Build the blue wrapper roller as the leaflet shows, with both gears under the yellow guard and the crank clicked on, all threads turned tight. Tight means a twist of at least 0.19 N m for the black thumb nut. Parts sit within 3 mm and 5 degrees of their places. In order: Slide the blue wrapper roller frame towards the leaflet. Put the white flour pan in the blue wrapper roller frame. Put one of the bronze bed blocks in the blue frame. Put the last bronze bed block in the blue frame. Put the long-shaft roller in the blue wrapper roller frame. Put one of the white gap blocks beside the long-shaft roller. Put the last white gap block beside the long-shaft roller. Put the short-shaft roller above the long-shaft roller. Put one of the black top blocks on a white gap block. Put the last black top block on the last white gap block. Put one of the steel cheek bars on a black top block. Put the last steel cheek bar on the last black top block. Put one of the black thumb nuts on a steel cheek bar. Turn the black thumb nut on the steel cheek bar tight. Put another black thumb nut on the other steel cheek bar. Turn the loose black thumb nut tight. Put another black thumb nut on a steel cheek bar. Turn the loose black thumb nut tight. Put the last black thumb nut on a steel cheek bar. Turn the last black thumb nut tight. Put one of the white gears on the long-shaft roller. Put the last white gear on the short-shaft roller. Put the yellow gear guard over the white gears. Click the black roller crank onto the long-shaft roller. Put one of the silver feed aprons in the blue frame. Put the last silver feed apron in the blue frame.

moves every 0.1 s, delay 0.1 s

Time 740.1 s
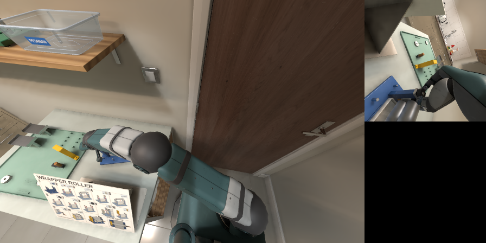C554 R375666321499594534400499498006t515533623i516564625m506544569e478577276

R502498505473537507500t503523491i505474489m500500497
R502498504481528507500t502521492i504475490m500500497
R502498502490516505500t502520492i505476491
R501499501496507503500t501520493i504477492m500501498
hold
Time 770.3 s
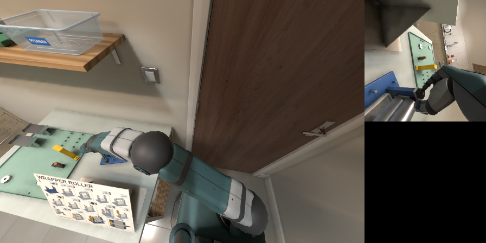C554 R376666320487584553403500477019t515523624i515571626m506543574e479574274

hold
Rt500502500i500497500
Rt500505500i500495500
Ri500494500
Rt500505500i500494500
Rt500504500i500499500
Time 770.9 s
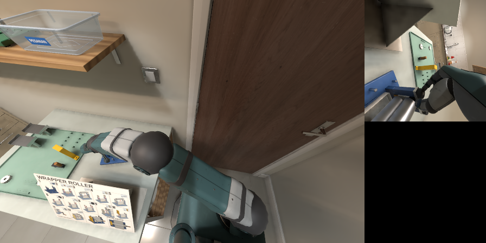C554 R376666320487584553403500476013t515527624i515567626m506543574e480574274

Rt500504500i500500499
Rt500504499i501491498
Rt502514495i503480494m500500497
Rt503526489i505469488
Rt504531485i507465483m500500497
Rt504530486i506466484m500500497
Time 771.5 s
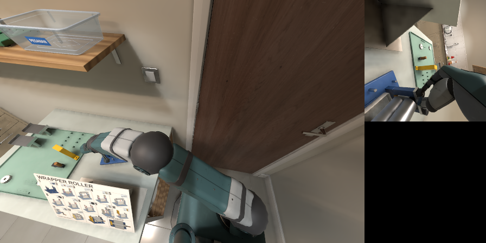C554 R375666320487584553403500476006t515532623i516564625m506543571e480574274

R501499500496503500500t504529487i506467485m500500497
R501498501491508499500t504527488i506468486m500500497
R500498503483516498500t504526490i505470488m500500497
R500498504474526498500t504523491i504473489m500500497
R500497506469535501500t505521492i503475490m500500497
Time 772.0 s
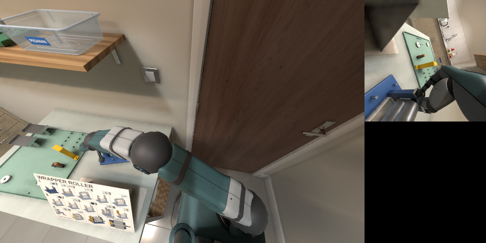C554 R375666320496592539400499492007t513532624i517564626m506544567e479575275

R502498506468541505500t506518494i500479492m500500497
R503498505473537507500t508517494
R504498504480529507500t510516495i503482494m500501498
R503499501489517505500t511515495i503483494
R502499499495507502500i503482494m500501499
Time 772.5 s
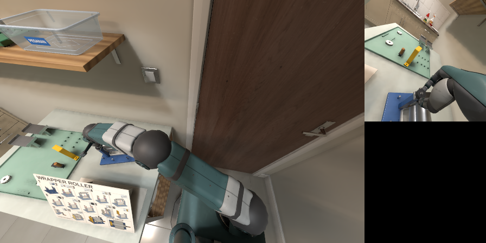C554 R375666321496600495413499550006t509533623i515563625m507544563e478579278

Rt512516495
Rt513518494i503480493
R501499499500500500500
hold
Rt514518495
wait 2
Rt508509498i501490497
R501499497t500500499i500499500
Rt500498500i500502500
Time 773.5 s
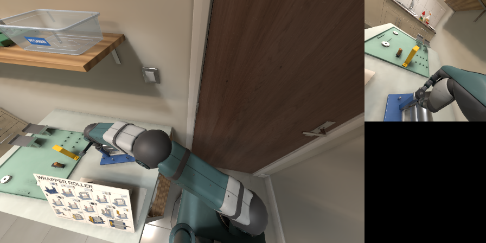C554 R375666321495600493414499552006t509533623i517563625m507545563e478579279

Rt500496500i500503500
Rt503493500i500505499m500499503
R500500500501498499500t504492501i499505500m500499507
R500499500505493497500t505495501i499504500m500499508
R500500499510485495500i499501500m500499507
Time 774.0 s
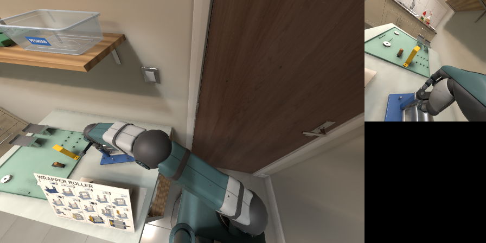C554 R375666321496600494413500550017t511525624i516570625m507544567e478579279

R499500496518474494500m500500505
R499500494526464493500t502500500
R501501494531462495500
R502502494531464498500
R502501495526473501500
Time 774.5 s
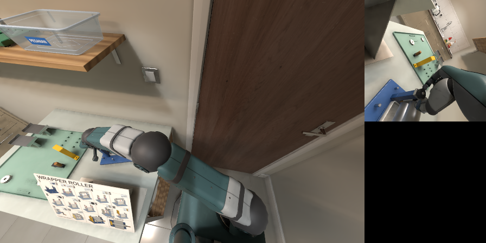C554 R376666321498594534400499498018t515524624i515571625m507543573e478577276

R502501496518483502500m500500501
R501500499509492502500
hold
R500500500
R500500500500500500500
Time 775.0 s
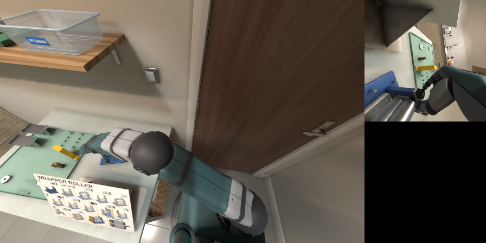C554 R375666320486584553403499476018t515524624i515571625m507543574e480574274

hold
Rt500504500i500495500
R501500500
Rt500504500i500495500
Rt500504500i500495500
Ri499500500
Rt500503500
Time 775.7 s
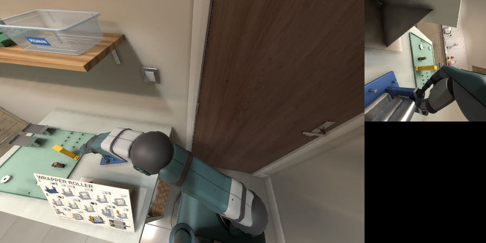C554 R375666320486584553403499476012t515528624i515567626m507543574e480574274

Rt500502499i501494498
Rt501516495i503480494m500500498
Rt503529488i506467486m500500497
Rt505539480i508459478m500500497
R501499500499501500500t505538481i508461479m500500497
R501499501495504499500t505536482i507463481m500500497
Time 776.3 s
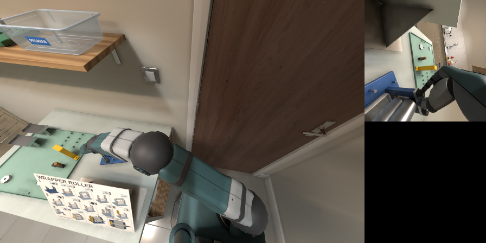C554 R375666320486584553403499476006t515532623i515563625m507544572e480574274

R500498503489510498500t505534483i507465482m500500497
R500498505480519498500t505531486i506468485m500500497
R499498506473529499500t505527488i505471487m500500497
R500498508468537502500t506525490i504474489m500500497
R502498509469541506500t508523492i504477491m500500497
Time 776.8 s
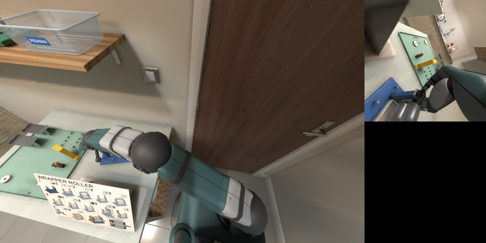C554 R375666320499595531400499502007t511532623i516563625m507544567e478577276

R504499507475535507500t510522492i500479492m500500497
R504499505483525507500t511527489i497474489m500501498
R503499505491514504500t512530487i500471486m500501498
R505499508t511528488i503472487
R504500507499502500500t511526489i501474488
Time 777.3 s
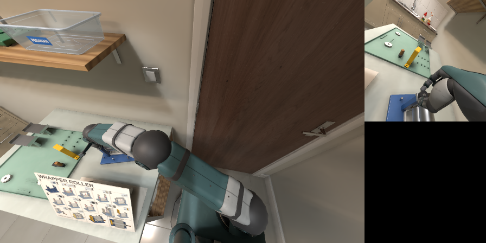C554 R375666320495600493414500551005t512533623i519562625m507544563e478579279

Rt511525490i501475489
Rt511524491i501476490
R501500501500500500500t511523491
Rt509524490i497476489
R499499499t509524490i495477489
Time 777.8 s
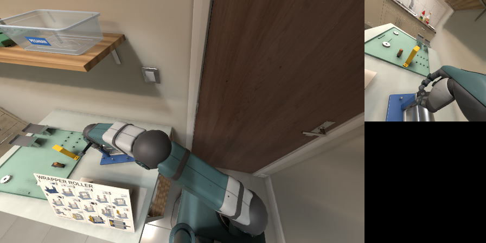C554 R375666320495600492415500552004t516533623i526559625m507545563e478579279

hold
Rt499518493i503479491
Ri504481492
R508498503t494504499
Rt494504498i502480491
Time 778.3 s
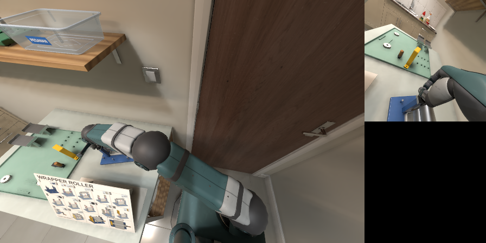C554 R374666319495600492415500552000t524551617i518556624m507545563e478579278

R507500505t496503498i504481491
R509500507t495494502i502491496m500500502
R510500509t493479506i499506501m499499507
R510500509t493471506i499515502m499499510
Rt491468507i498516502
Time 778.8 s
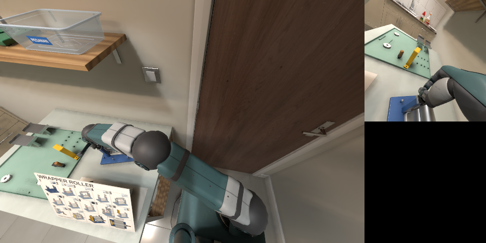C554 R375666320495600493415500552000t524550617i517558624m507544565e479579279

Rt487470506i498512501m500500505
R502503502502497499500t488480502i499504500
R498500497506491497500t497498500i499500500m500500502
R498499495511482495500t501506500i500498500
R499500495520471493500t503508500
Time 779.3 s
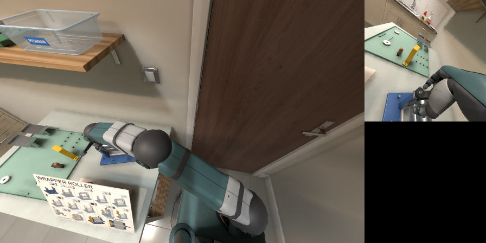C554 R376666321497600496412500548029t512514624i515573626m506543574e478579279

R499501495527463493500
R501501494531462496500
R503501495531466499500
R503501496525475501500t500501500
R502501498517485502500
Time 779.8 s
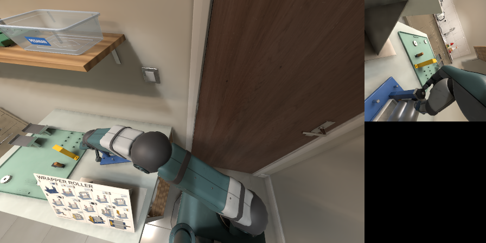C554 R376666320495591541400499490020t515522624i515572626m506543574e479576275

R501501499508493501500
hold
hold
Rt500501500i500495500
Rt500509500i500493500
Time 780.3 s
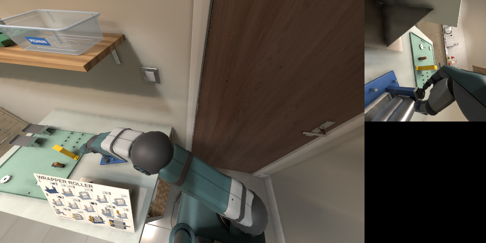C554 R376666320487584553403500476020t515523624i515572626m506543574e480574274

Ri500492500
Rt500504500i500494500
Rt500503500i500498500
Rt500502499i501492498m500500499
R501500501t501510497i502485495m500500497
Rt501514495i503479493
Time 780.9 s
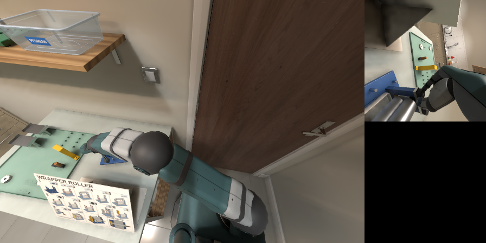C554 R376666320487584553403500476009t515531624i515566626m506543574e480574274

Rt501515495m500500497
R501499501496503500500t502519493i504476491m500500497
R500498502491508499500t503520493i505474490m500500497
R500498503483516498500t503520493m500500497
R500498505475526498500m500500497
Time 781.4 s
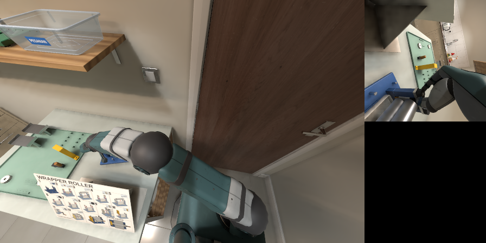C554 R375666320491588547401499484007t515532624i518564626m506544569e479575275

R500498505469535501500i500476490m500500497
R501499505468541505500
R503499505473537507500t507521492i498476490m500500497
R504499505480529507500t511523491i499474489
R503499502489517505500t513522492i500475490m500501498
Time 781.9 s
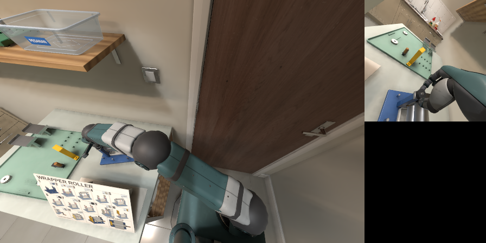C554 R375666321499600499410499543005t509533623i518563626m506544565e478579278

Rt513519493i501477491m500501498
R501498499499502500500t514518494i501478492
Rt514516494i502481493
Rt515515495i502482494
R501499499500500500500t513513496i502485495
R501499500t506507499i501493498
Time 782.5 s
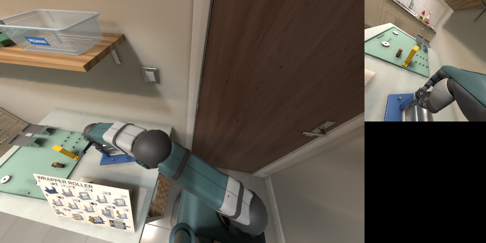C554 R375666321495600493415500552007t510532623i515563625m506545563e478579279

R500499501t499501500i501500500
Rt499499500i500502500
Rt500497500i500505500
Rt503492500i499508500m500500502
R501500501t506491501m500498507
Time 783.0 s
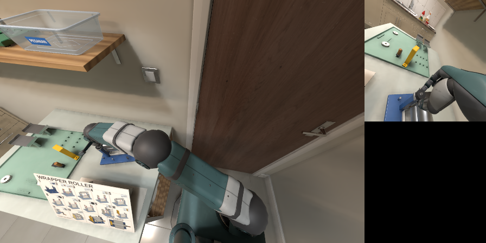C554 R375666321495600493415500552012t508529623i516567626m506545563e478579279

R501500502t506494501i500503500m500498508
Rt504498501m500499507
Rm500501505
hold
R500499499t500499500i499501500m500500502
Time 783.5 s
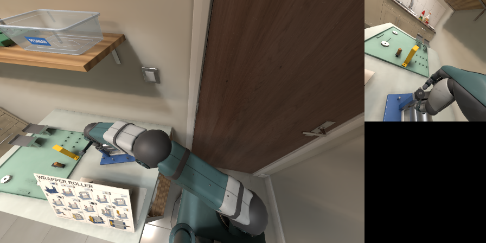C554 R375666322495600493415500552020t515522625i515572626m506543572e478579279

R500490499t500488500i499512500m500500502
R500478500i500512500m500500501
R500465501
R500456502
R501458501500500500500
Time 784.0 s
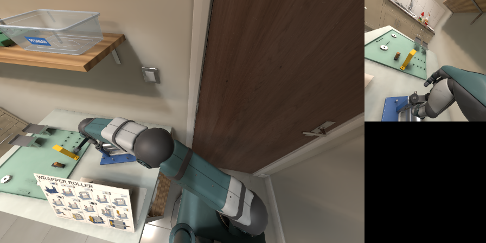C554 R375656322495600493415499552037t515511625i515583626m506543574e480576278

R501465500
R500479500
R500491500
hold
hold
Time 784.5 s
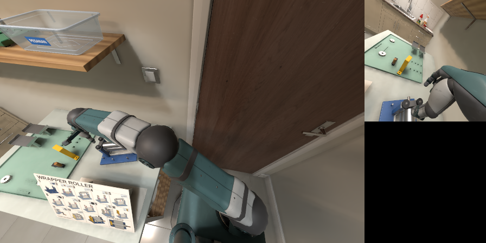C554 R375643322495600493415500552038t515510625i515583626m506543574e482572277

R501500501 B500500501
B494500503
B480500506
B464500508
B452500509
B449500510
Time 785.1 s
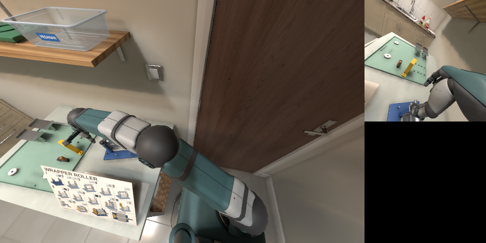C554 R375643322495600493415500552038t515510625i515583626m506543574e482572277

B455500509
B467500507
B483500503
B494500498
B496501493
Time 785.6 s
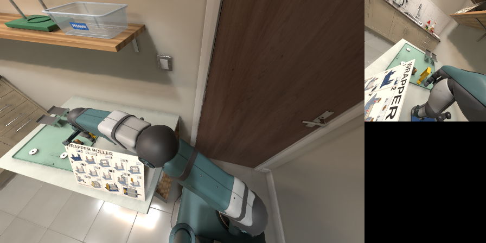C554 R376643323495600494415499552038t515510625i515583626m506543574e483572279

B491501487
B485501479
B480501471
R501500501 B477501463
B473502457
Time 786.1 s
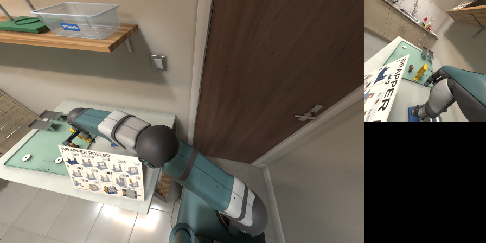C554 R375643323495600493415500552038t515510625i515583626m506543574e483572277

B469502451
R500499500 B465502446
R500499500 B461502442
B458503436
B455503430
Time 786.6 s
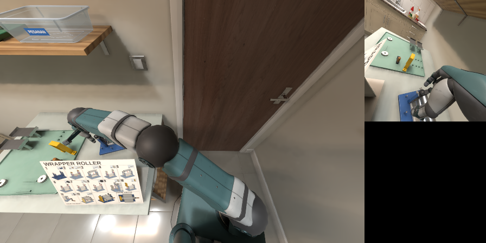C554 R375643323495600493415500552038t515510625i515583626m506543574e482572277

R501500501 B453504427
B450504424
B448504421
B446504419
B445505415
